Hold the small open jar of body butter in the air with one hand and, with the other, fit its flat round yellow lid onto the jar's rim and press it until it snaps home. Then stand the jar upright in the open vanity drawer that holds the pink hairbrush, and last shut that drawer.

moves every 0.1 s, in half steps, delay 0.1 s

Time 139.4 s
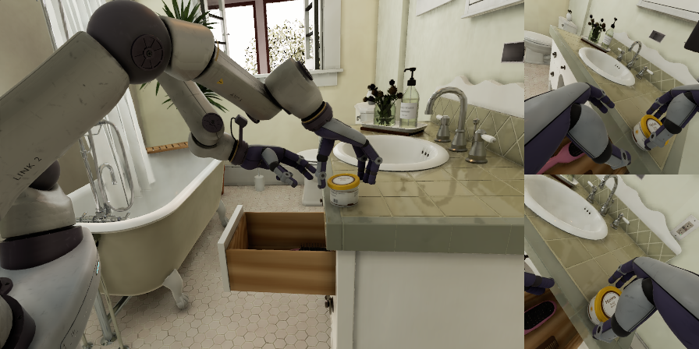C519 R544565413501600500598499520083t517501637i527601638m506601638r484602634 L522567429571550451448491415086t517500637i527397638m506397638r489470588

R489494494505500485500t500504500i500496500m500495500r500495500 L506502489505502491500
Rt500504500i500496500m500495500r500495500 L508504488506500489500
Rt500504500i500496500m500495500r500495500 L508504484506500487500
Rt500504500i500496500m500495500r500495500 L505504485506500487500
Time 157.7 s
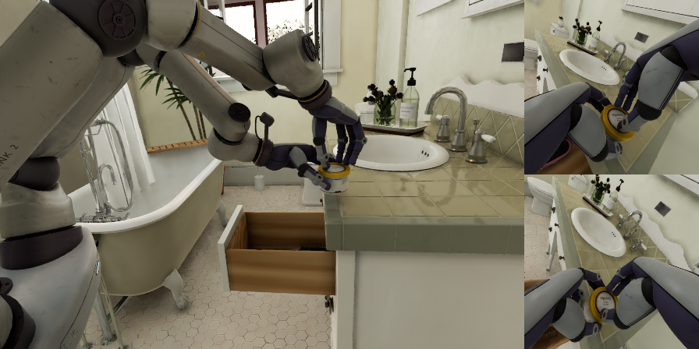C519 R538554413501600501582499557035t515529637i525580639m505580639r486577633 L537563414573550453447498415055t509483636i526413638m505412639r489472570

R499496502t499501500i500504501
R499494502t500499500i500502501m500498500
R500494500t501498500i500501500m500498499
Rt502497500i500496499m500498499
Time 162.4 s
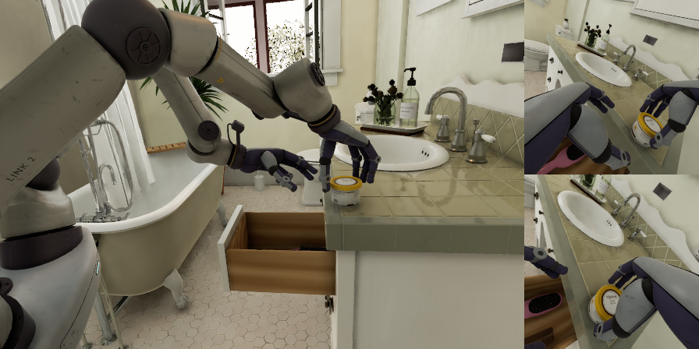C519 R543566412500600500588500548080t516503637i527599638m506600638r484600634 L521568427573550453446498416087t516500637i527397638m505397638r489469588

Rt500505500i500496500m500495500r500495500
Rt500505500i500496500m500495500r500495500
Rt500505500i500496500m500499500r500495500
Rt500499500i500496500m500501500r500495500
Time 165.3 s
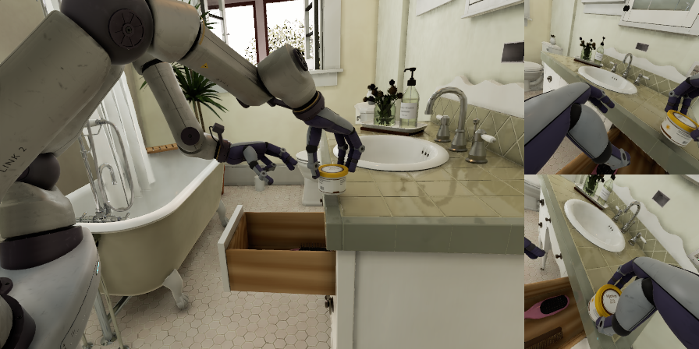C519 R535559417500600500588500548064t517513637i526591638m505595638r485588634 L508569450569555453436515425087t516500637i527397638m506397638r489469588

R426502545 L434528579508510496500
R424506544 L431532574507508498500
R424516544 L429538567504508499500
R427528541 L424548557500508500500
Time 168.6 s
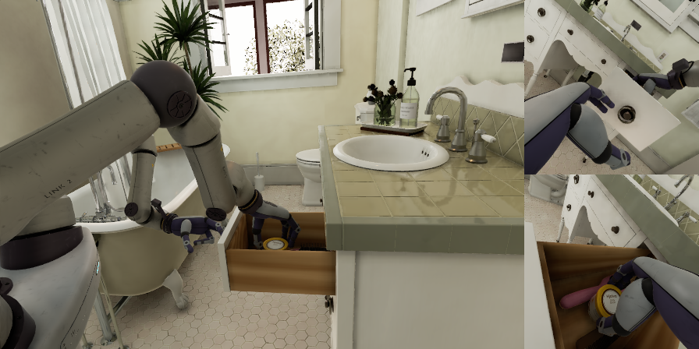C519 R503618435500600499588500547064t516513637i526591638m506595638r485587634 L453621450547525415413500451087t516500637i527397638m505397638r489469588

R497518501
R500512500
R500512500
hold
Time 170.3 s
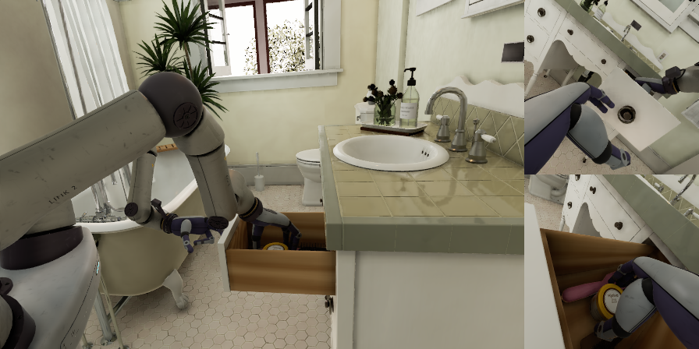C519 R502622435500600499588500547083t516502637i527600638m506603638r484599634 L453621450547525415413500451087t516500637i527397638m505397638r489469588

R500466500
R500452500
R500434500 L504500499
R500424500 L509498499
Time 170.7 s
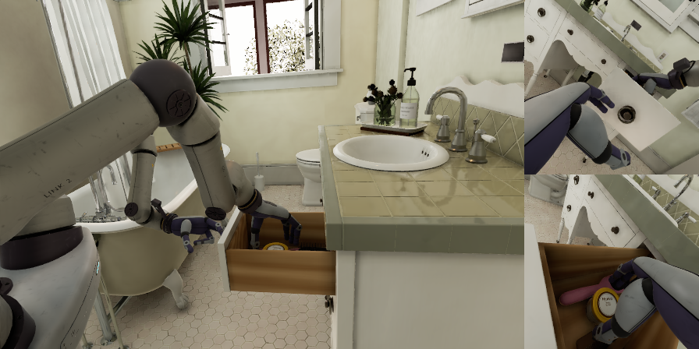C519 R502615435500600499588500547088t517499637i527603638m505604638r483604634 L453621450547525415413500451087t516500637i527397638m506397638r489469588

R500424500 L514496496
R500438500 L518496496
R502454501 L516496497
R500472500 L511498499
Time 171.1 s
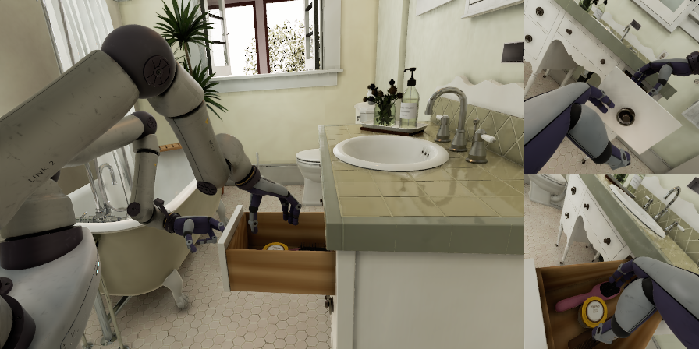C519 R503600435500600499588500548088t517499637i527603638m506604638r483604634 L456620449547525415413500451087t516500637i527397638m506397638r489469588

R500486500
hold
hold
hold
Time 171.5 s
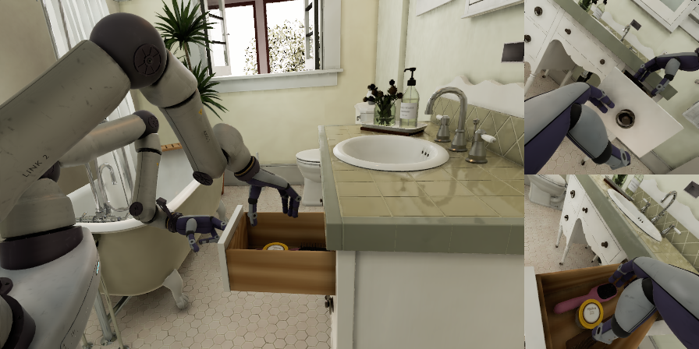C519 R502596435500600499588500547088t517499637i527603638m505604638r483604634 L458620449547525415413500451087t516500637i527397638m506397638r489469588

R501494498 L509500497
R501482496 L520500496
R499468489 L532498494500498500500
R496456480 L541498490502494501500
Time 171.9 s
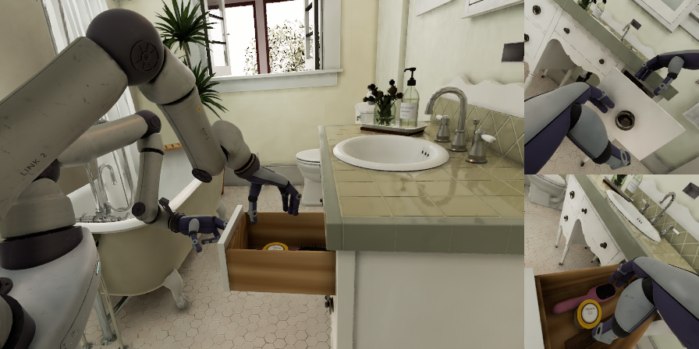C519 R503593435500600499588500548088t517499637i527603638m506604638r483604634 L461620449547525415413500451086t516500637i527399638m506397638r489469588

R493446464 L556500485503492503500
R490442448498500499500 L565500481503490503500
R488442433 L571498481505488504500i500496499
R489444425 L574498480505486504500i500495499
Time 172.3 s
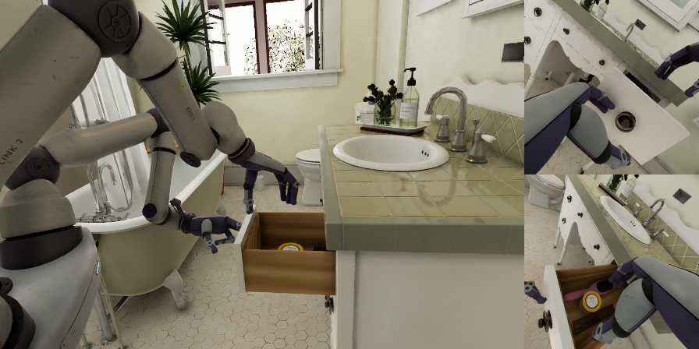C519 R501581425501600499588500548088t517499637i527603638m506604638r483604634 L473620446553527419416500445085t516500637i527401638m505397638r489469588

R487450418 L572498480505484504500i501494499
R486454415 L572498480507484504500i501493499
R487458418 L574498480507484504500i501493499
R487464424 L574498480505484504500i501492499
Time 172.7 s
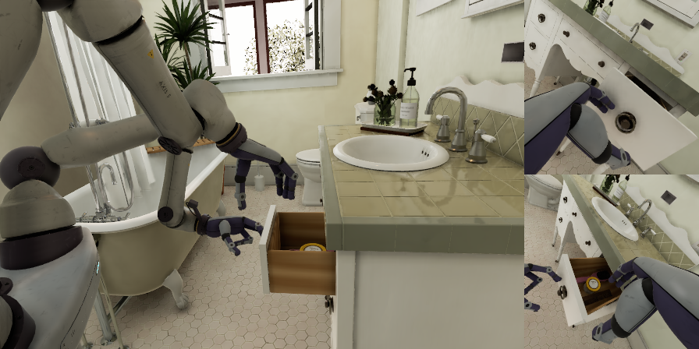C519 R498570408501600499588500548088t517499637i527603638m506604638r483604634 L488620442560532427423500436085t516500637i527400638m506397638r489469588

R488470433 L574498480505482504500
R490478446 L573498482505482504500
R494486460 L573498482505484504500i501493499
R497490476 L575498483504486506500
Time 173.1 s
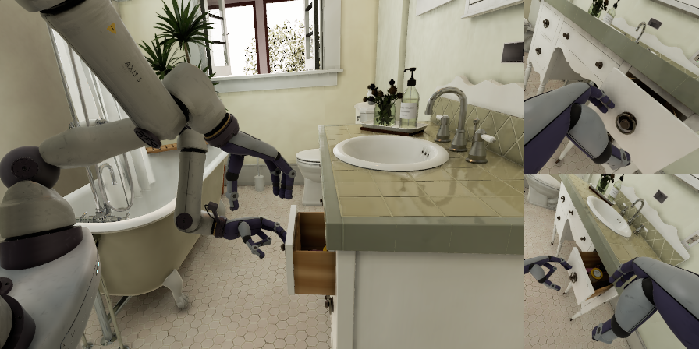C519 R496564394501600499588500548088t517499637i527603638m505604638r483604634 L504620439568536436431500427086t516500637i527398638m506397638r489469588

R499496489 L575498485504486506500i501494500
R499500496500500500500 L575496483505486504500
R500500500 L566498486503490503500
L561498487
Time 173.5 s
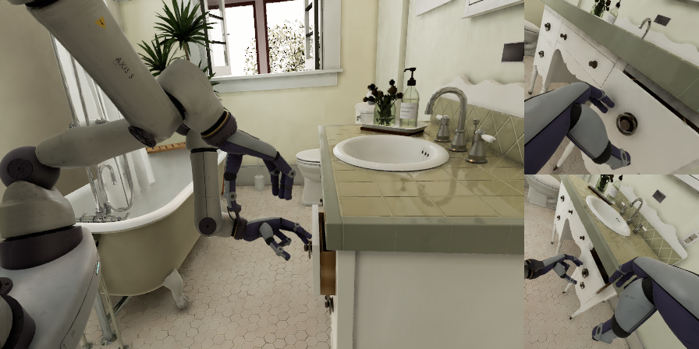C519 R495564392501600499588500548088t517499637i527603638m505604638r483604634 L519620435572540444438500421088t516500637i527395638m506397638r489469588

L549498491502496501500i500497499
L536498493i500498499
L528500497
L524500497i500499500
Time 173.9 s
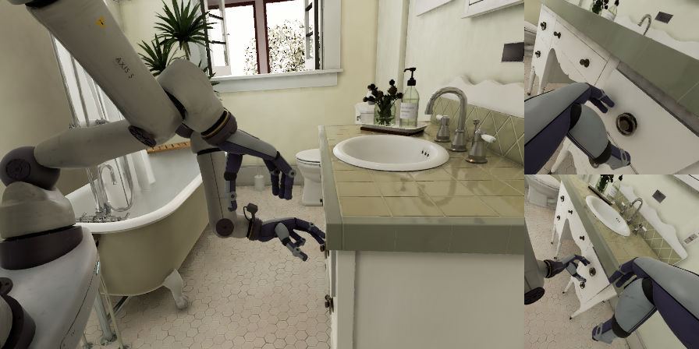C519 R495563392501600499588500548088t517499637i527603638m506604638r483604634 L529620434573541446440500420088t516500637i527394638m505397638r489469588

L520500496i500502500
L518500496i500504500
Li500502500
hold
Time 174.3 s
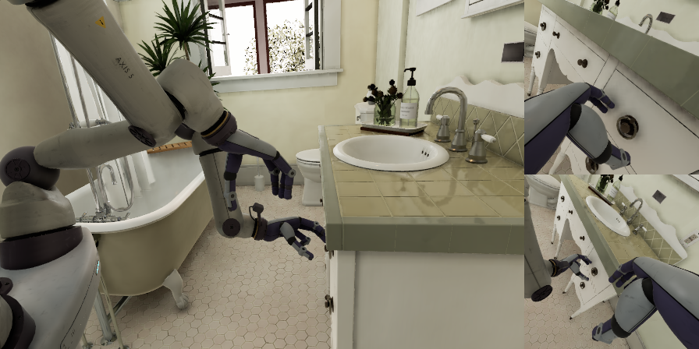C519 R495563392501600499588500548088t517499637i527603638m506604638r483604634 L532619435574541447442500418086t516500637i527399638m506397638r489469588

L509502490
hold
Li500498501
Li500497501
L506500489
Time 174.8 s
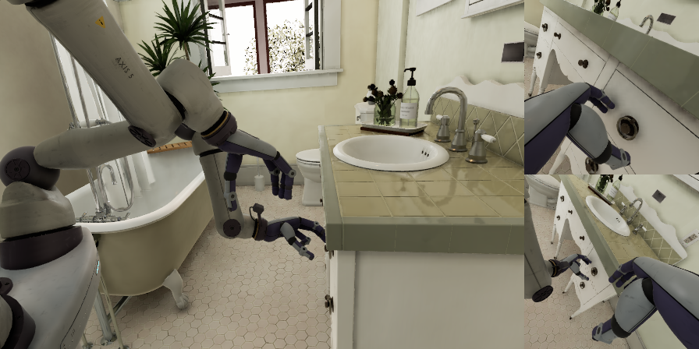C519 R495563392501600499588500548088t517499637i527603638m506604638r483604634 L532619435575541448443500418086t516500637i527399638m506397638r489469588

L499502491i500496500
L487500496
L468498500
L449494508i500501499
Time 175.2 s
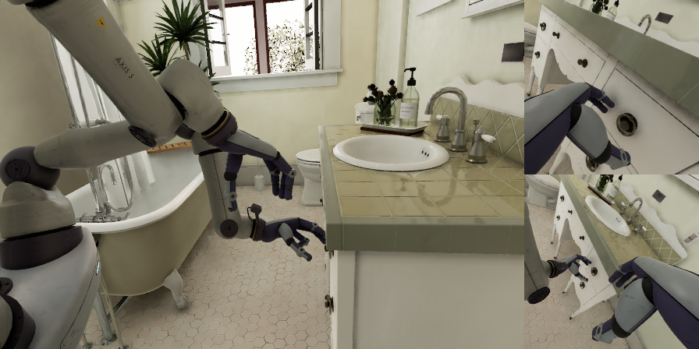C519 R495563392501600499588500548088t517499637i527603638m505604638r483604634 L530619434574541446441500419087t516500637i527396638m506397638r489469588

L435488512
L436486510i500501500
L444484509500502500500i500501500
L458484507
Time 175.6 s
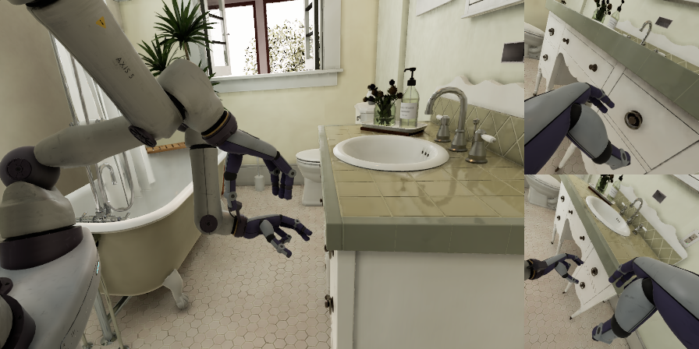C519 R495563392501600499588500548088t517499637i527603638m505604638r483604634 L516617436573541446441500420087t516500637i527397638m506397638r489469588

L473488506
L487494502
L496498501
hold
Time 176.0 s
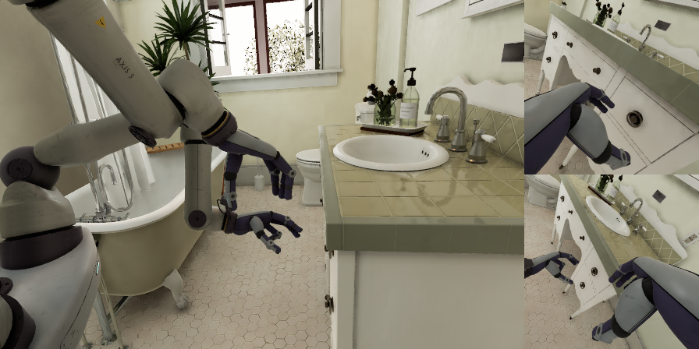C519 R495563392501600499588500548088t517499637i527603638m506604638r483604634 L511615437573541446440500420086t516500637i527398638m505397638r489469588

hold
hold
hold
hold
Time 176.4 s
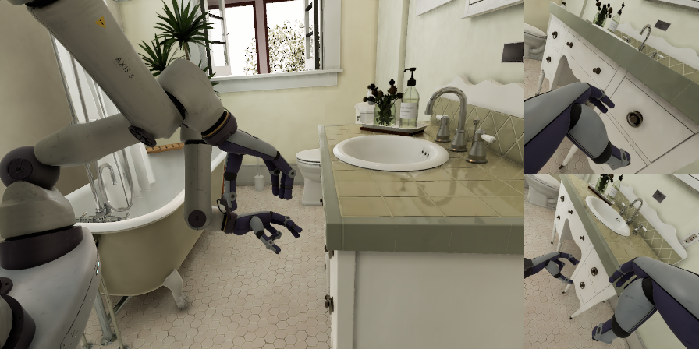C519 R495563392501600499588500548088t517499637i527603638m506604638r483604634 L511615437573541445440500420086t516500637i527398638m505397638r489469588

hold
hold
hold
hold
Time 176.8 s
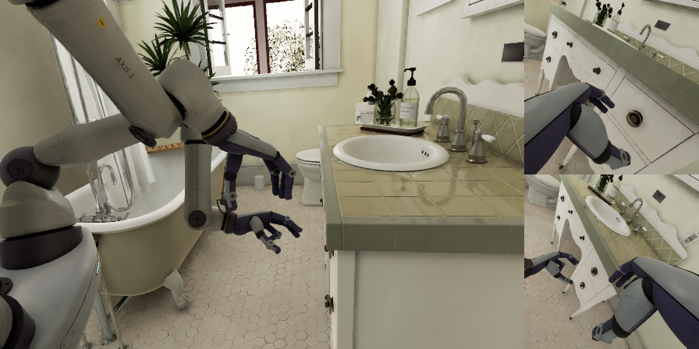C519 R495563392501600499588500548088t517499637i527603638m505604638r483604634 L511615437573541445440500420086t516500637i527398638m505397638r489469588

done
